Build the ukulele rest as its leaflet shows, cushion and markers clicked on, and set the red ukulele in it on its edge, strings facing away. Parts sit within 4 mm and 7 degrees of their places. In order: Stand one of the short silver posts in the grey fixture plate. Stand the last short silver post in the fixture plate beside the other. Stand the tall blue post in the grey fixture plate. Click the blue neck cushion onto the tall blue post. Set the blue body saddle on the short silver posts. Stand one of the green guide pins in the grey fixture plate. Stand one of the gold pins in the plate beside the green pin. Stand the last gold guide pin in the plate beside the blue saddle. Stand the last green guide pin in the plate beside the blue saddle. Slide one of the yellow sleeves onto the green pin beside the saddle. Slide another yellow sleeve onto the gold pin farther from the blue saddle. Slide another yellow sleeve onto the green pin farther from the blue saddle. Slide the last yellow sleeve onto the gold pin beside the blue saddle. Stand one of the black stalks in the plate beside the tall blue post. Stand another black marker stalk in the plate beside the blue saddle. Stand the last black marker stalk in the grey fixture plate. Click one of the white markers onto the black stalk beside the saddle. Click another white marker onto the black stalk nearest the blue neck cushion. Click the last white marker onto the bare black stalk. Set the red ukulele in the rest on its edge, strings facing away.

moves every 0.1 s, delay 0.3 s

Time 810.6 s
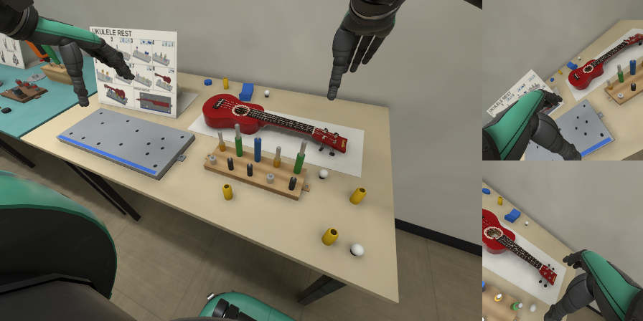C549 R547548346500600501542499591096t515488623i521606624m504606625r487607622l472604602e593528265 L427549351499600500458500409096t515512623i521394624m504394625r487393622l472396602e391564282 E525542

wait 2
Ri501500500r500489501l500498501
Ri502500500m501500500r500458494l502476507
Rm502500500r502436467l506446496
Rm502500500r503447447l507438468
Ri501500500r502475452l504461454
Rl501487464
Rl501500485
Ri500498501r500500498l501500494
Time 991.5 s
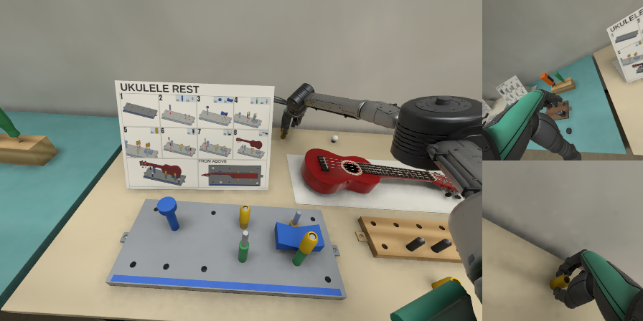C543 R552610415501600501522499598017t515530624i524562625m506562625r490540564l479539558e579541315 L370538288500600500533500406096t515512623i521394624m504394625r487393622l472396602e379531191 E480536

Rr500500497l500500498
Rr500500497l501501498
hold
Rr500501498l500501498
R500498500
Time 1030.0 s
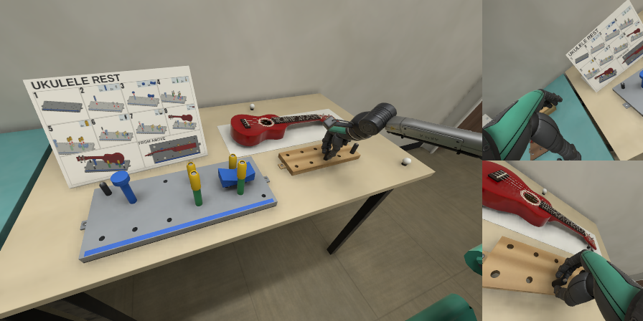C543 R583606380500600500501500600011t515533625i524559626m506560625r490541566l478539560e619538280 L369538288500600500533500406096t515512623i521394624m504394625r487393622l472396602e379531191 E480536

Rt501512496i498496498m500497498r500500497l501500497
Rt501513495i499494497m500495497
Rt501512496r500500497
Rr500500497l501501497
R500498500t501511497i498494498
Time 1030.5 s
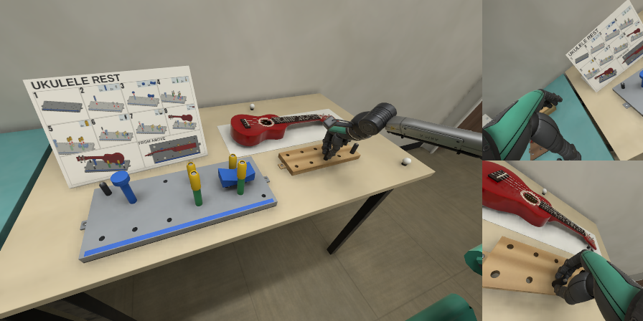C543 R583606380500600500501500600008t515535624i524558626m506559625r490541564l479539557e619538280 L369538288500600500533500406096t515512623i521394624m504394625r487393622l472396602e379531191 E480536

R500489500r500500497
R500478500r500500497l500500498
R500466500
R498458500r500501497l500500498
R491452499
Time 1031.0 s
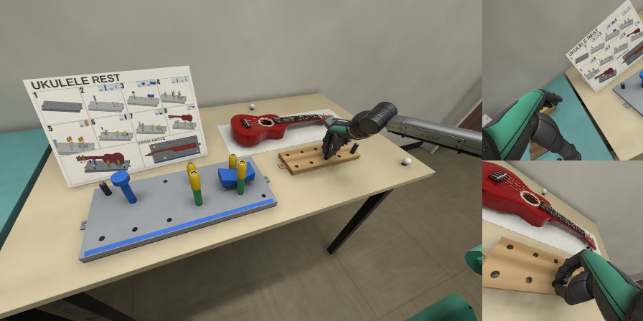C543 R583603380500600500501500600008t515535624i524557625m506559625r490541561l479540555e619537279 L369538288500600500533500406096t515512623i521394624m504394625r487393622l472396602e379531191 E480536

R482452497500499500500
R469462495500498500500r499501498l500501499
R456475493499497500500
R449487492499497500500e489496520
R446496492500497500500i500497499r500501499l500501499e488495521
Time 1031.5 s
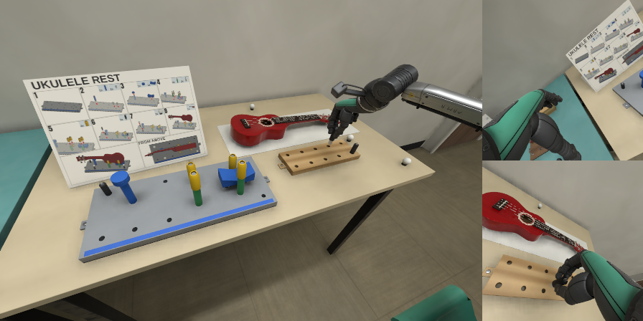C543 R577579379500600501500499600008t515535624i524557625m506559625r491541557l479540552e619535280 L369538288500600500533500406096t515512623i521394624m504394625r487393622l472396602e379531191 E480536

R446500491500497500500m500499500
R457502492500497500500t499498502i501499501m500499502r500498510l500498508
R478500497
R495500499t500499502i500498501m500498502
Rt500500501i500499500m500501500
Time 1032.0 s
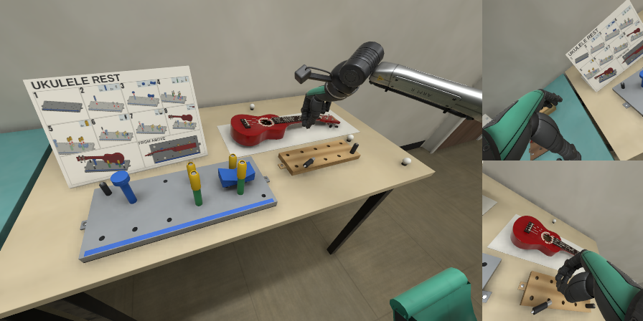C543 R550575374500600500495500600000t516543622i523553624m506554623r490543556l478542551e612533291 L370538288500600500533500406096t515512623i521394624m504394625r487393622l472396602e379531191 E480536

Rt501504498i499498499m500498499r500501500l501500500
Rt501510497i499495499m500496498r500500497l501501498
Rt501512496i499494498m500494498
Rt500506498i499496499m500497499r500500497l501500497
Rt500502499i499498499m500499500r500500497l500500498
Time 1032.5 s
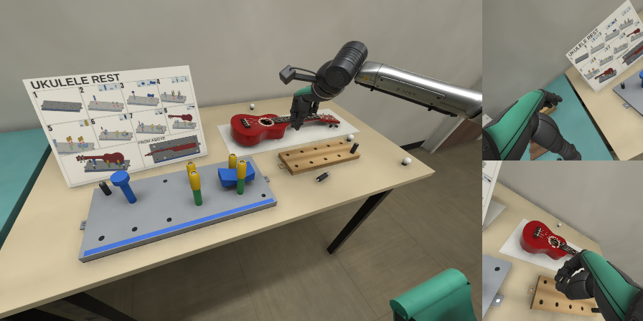C543 R546575374500600500494500600000t515542624i523552625m506553625r490541566l479539559e611533291 L369538288500600500533500406096t515512623i521394624m504394625r487393622l472396602e379531191 E480536

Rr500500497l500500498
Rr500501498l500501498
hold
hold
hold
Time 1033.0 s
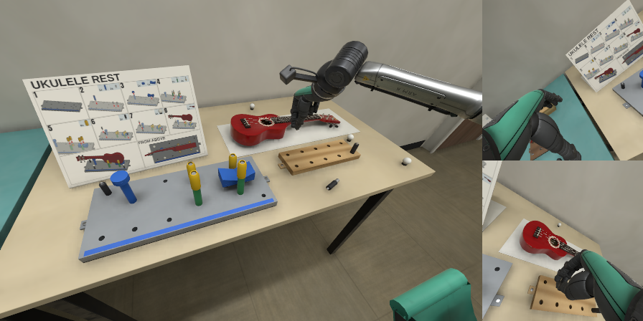C543 R546575374500600500494500600000t515542624i523551625m506552625r490540561l479540555e611533291 L369538288500600500533500406096t515512623i521394624m504394625r487393622l472396602e379531191 E480536

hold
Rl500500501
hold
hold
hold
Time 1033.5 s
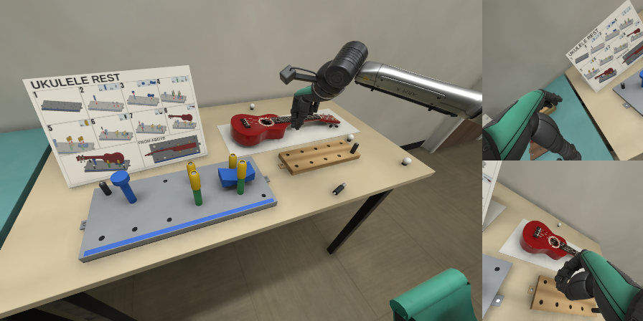C543 R546575374500600500494500600000t515542624i523551625m506552625r490541560l479541554e612533291 L369538288500600500533500406096t515512623i521394624m504394625r487393622l472396602e379531191 E480536

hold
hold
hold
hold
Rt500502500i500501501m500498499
